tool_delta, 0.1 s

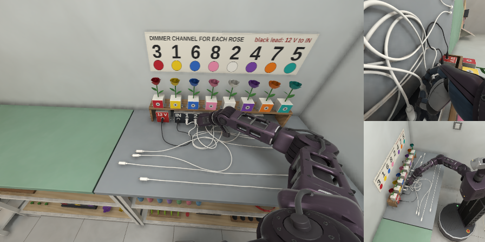R 118 516 537, 18 69 70, -98 21 4, 2, tips 15 28 90, 20 47 92, 6 38 53, -8 36 47, -18 35 43. Base. Camera 543, 0 68 73, 100 0 0

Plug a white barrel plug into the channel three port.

R500502500500500500499t503523485i500480484m500500500r500500500l500500501 B500500500
